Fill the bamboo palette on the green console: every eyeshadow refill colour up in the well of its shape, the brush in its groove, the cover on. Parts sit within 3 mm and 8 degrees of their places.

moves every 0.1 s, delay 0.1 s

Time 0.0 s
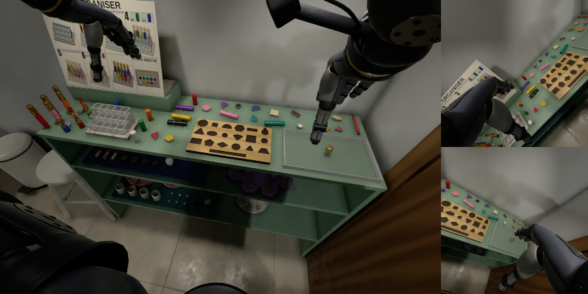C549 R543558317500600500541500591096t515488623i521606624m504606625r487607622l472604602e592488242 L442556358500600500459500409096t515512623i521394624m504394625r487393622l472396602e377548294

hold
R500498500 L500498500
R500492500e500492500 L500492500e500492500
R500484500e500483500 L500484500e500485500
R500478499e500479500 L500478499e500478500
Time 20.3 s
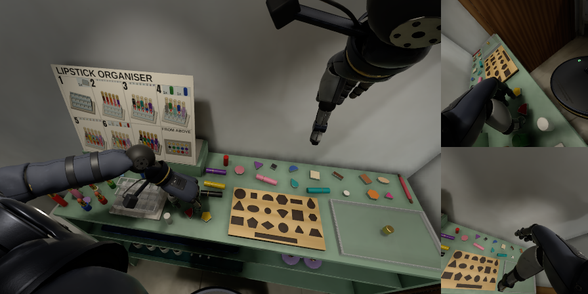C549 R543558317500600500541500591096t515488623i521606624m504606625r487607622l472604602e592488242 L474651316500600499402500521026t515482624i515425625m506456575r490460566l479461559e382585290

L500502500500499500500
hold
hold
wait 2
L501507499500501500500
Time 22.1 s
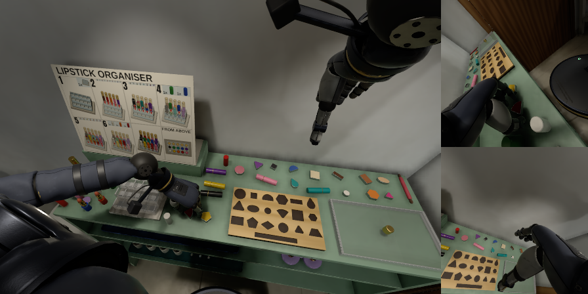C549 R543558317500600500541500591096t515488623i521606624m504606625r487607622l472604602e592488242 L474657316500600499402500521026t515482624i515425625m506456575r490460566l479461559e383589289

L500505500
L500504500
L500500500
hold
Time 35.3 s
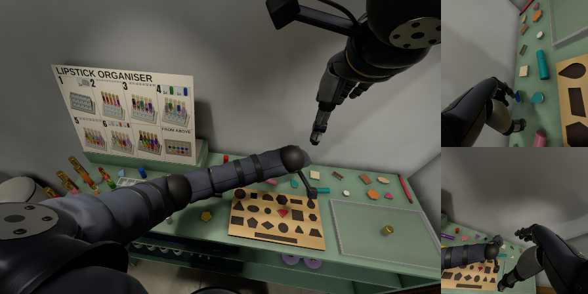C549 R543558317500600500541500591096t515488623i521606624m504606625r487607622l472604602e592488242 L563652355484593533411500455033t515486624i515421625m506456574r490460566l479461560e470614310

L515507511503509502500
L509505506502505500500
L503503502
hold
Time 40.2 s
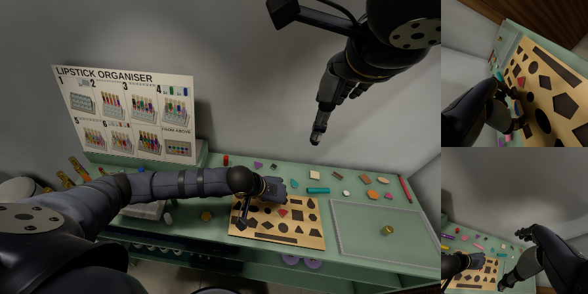C549 R543558317500600500541500591096t515488623i521606624m504606625r487607622l472604602e592488243 L539655327506591540401500515028t515483624i515423626m507456569r490460561l478460555e434614311

hold
Lr500500502l500500502
hold
Lr500499502
Ll501500501
L500499501t501497500i500504500
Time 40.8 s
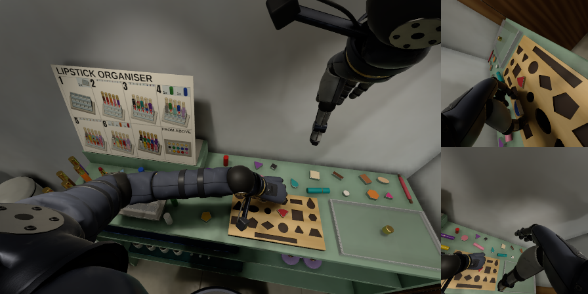C549 R543558317500600500541500591096t515488623i521606624m504606625r487607622l472604602e592488242 L539655327506591540401499515029t515484624i515424626m507456574r490460565l478460559e434614311

L502495505501502499500
L504492512501504499500t501493499i501507499m500500497r500500497l500500498
L507494525500507500500t500492499i501507499
L511497537499510500500t499500500i500501500m500500501r500500501l500501501
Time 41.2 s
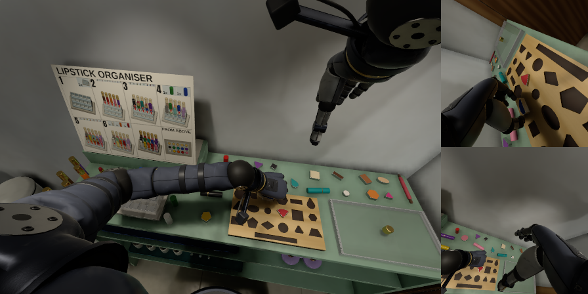C549 R543558317500600500541500591096t515488623i521606624m504606625r487607622l472604602e592488243 L541652331508591540402500519021t516479624i516430625m507456572r490460564l479460558e434612313

L514499545499512500500t499501501i499497501r500500502l500500501
L515500547500513500500
L514502545500513500500l500500501
L512504539500512499500
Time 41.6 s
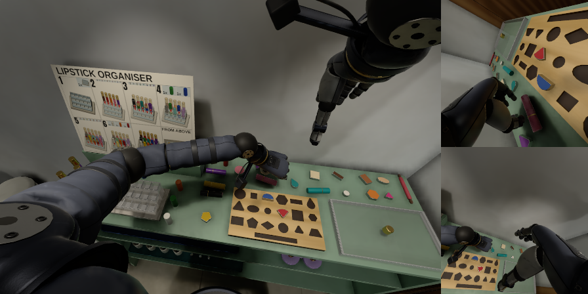C549 R543558317500600500541500591096t515488623i521606624m504606625r487607622l472604602e592488242 L547652351514591538407499537022t515479625i515428626m507457574r490460566l478461559e441603322

L509505528500508499500
L505505517500505500500l501500500
L502503508
L501501502
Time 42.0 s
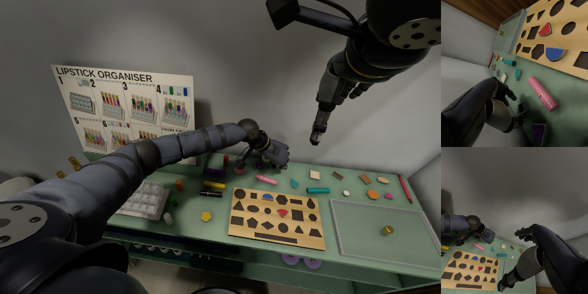C549 R543558317500600500541500591096t515488623i521606624m504606625r487607622l472604602e592488242 L550655362519592536412500547022t515479625i515428626m507457574r490460566l479461560e450600325

hold
hold
L499507500t500495500i500507500
L499513500t500494500
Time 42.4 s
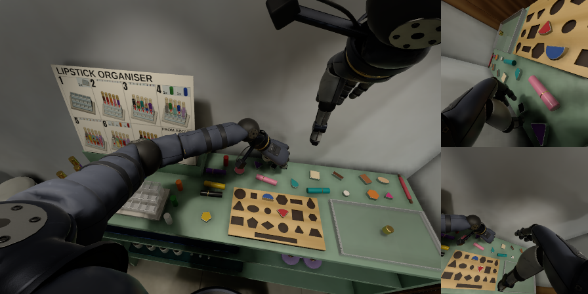C549 R543558317500600500541500591096t515488623i521606624m504606625r487607622l472604602e592488242 L550655362519591536412500547022t515479625i515428626m507457574r490460566l479461560e451600325

L500509499t500494500i500508500
Lt500495500i501508500
Lt500495500i501508500
Lt500495499i501508499
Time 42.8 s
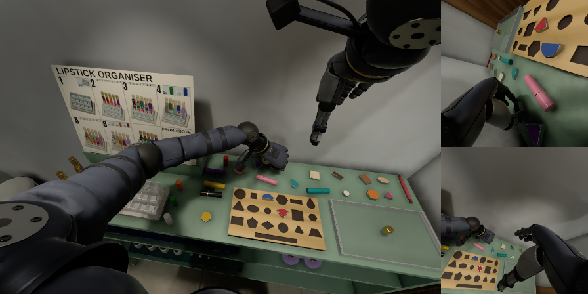C549 R543558317500600500541500591096t515488623i521606624m504606625r487607622l472604602e592488242 L550658362519591536412500547010t515472625i515437626m507457574r490460566l479461560e451601324

Lt500497499i501506498
Lt500493498i501509497m500500498r500499498l500500498
Li501507497m500500497r500500497
Lt501494499i501505499l500500497
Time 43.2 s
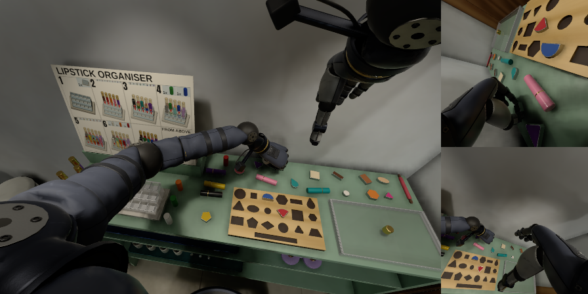C549 R543558317500600500541500591096t515488623i521606624m504606625r487607622l472604602e592488242 L550658362519591536412500547009t515472625i515440626m507456573r490460565l479461559e451601324

Lt501495499m500500497r500500497
L498494498501499500500m500500497l500499498
L495488493501497500500r500499498l500499498
L489486484500493500500
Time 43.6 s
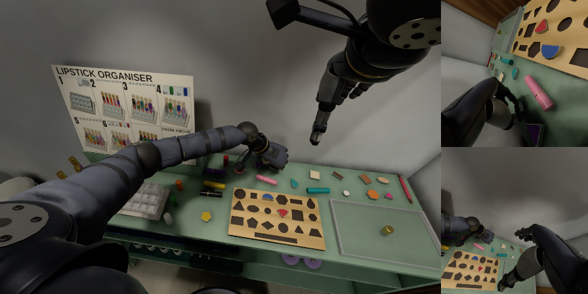C549 R543558317500600500541500591096t515488623i521606624m504606625r487607622l472604602e592488242 L549656361518591537411499546009t515472625i516439626m507456569r490460561l478460556e450601324

L483487474500489500500
L478490467500486500500
L476493463500484500500
L476496463499483500500
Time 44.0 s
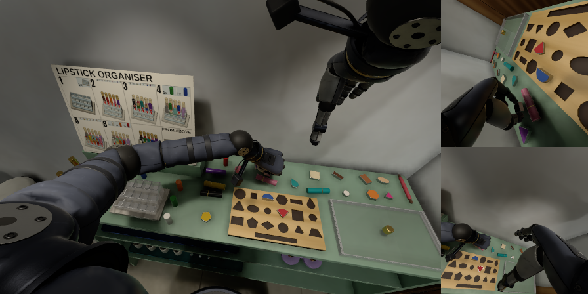C549 R543558317500600500541500591096t515488623i521606624m504606625r487607622l472604602e592488242 L541651349511591540404499529009t515472625i516439626m507456569r490459561l478460555e438602323

L477498464499484500500t500494499i501507498m500500499
L478501468500485500500t500493498m500500498r500499499l500500499
L481504473500487500500t500492498i501508497r500499498
L487506481500491500500m500500498l500499498
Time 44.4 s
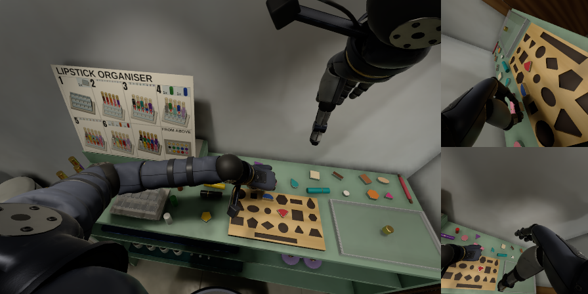C549 R543558317500600500541500591096t515488623i521606624m504606625r487607622l472604602e592488242 L531651334503591541400500506009t515472624i516440626m507456568r490459560l478460555e427608314

L493507489500495501500t501493499
L497505495t501494499i501506499
L500502498t500495499i500505499l501500500
L500500500500500500500m500500501r500500501l501501501
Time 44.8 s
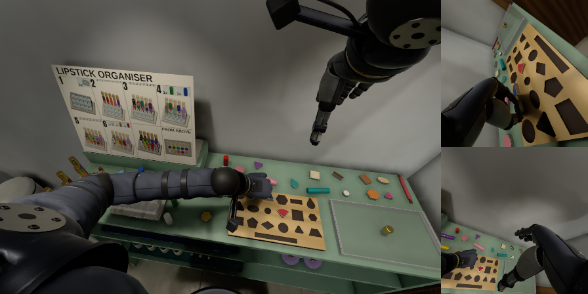C549 R543558317500600500541500591096t515488623i521606624m504606625r487607622l472604602e592488242 L528653330499591541400500499009t515472625i516439626m507456566r490458559l478459553e425612309

L500500500
Ll500501501
L501501500500503500500
L502502501500505500500
L501503501500504500500
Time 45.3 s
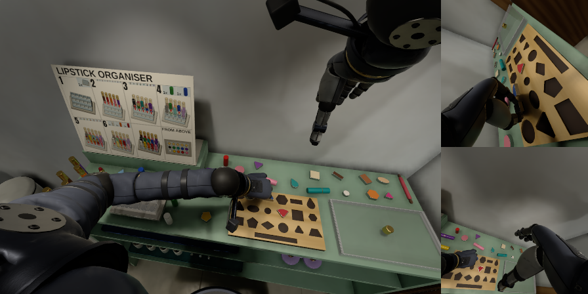C549 R543558317500600500541500591096t515488623i521606624m504606625r487607622l472604602e592488243 L528653330500591541400500501009t515472625i515439626m507456567r490458560l479460554e425612309

L500503500
hold
hold
Lt500497499i500503499
L499501500t500501500i500501500
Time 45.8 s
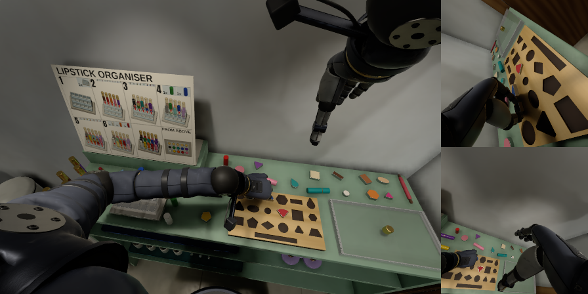C549 R543558317500600500541500591096t515488623i521606624m504606625r487607622l472604602e592488243 L528654330502591541400500504009t515472625i515439626m507456567r490458560l478460554e424611310

Lt500502500i500498500
Lt500503500i500497500
Lt500503500i499496500
Lt500504500i499491500m500500502r500501502l500500501
